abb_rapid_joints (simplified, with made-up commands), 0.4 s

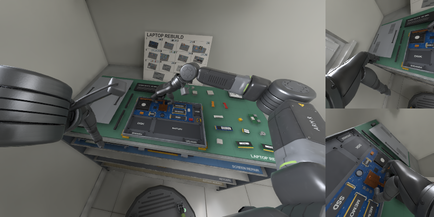R joints 95 42 -90 91 105 -54 -29, 536 -107 36, 1 2 -100, 32 95 2, 33, tips 16 14 109, 16 80 109, 6 44 74, -10 40 66, -22 39 60. L joints 138 38 -100 140 92 -97 123, 341 141 172, 1 0 -100, -91 -42 -1, 96, tips 15 12 123, 21 -106 124, 4 -106 125, -13 -107 122, -28 -104 102. Torso joints 214. Base. Head -11 41. Camera 134 -17 458, 65 -15 -74, -20 -98 2
T_ROB_R: MoveAbsJ [94.6,42.3,-90.1,91.1,105.4,-53.6,-28.7], v10, fine, tool0;
T_ROB_R: g_MoveTo 32.6;
T_ROB_R: Set_thumb [15.9,14.1,108.9];
T_ROB_R: Set_index [15.8,79.7,109.3];
T_ROB_R: Set_middle [6.1,43.8,73.8];
T_ROB_R: Set_ring [-9.5,40.4,65.7];
T_ROB_R: Set_little [-21.6,38.7,59.9];
T_ROB_L: MoveAbsJ [138.0,37.6,-99.5,140.2,92.1,-97.0,122.5], v10, fine, tool0;
T_ROB_L: g_MoveTo 96.0;
T_ROB_L: Set_thumb [15.0,12.0,123.1];
T_ROB_L: Set_index [21.1,-105.7,124.2];
T_ROB_L: Set_middle [4.0,-106.2,125.3];
T_ROB_L: Set_ring [-12.5,-106.9,121.5];
T_ROB_L: Set_little [-28.1,-104.4,102.2];
Set_torso [214.2];
Set_base [0.0,0.0,0.0];
Set_head [-11.4,41.4];

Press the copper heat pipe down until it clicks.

T_ROB_R: MoveAbsJ [93.0,42.1,-90.5,90.3,104.6,-53.2,-29.7], v50, fine, tool0;
T_ROB_R: g_MoveTo 32.7;
T_ROB_R: Set_thumb [15.8,13.8,108.7];
T_ROB_R: Set_index [15.5,79.4,108.7];
T_ROB_R: Set_middle [6.1,43.7,73.7];
T_ROB_R: Set_ring [-9.6,40.4,65.3];
T_ROB_R: Set_little [-21.4,38.7,60.0];
Set_base [0.1,0.0,0.0];
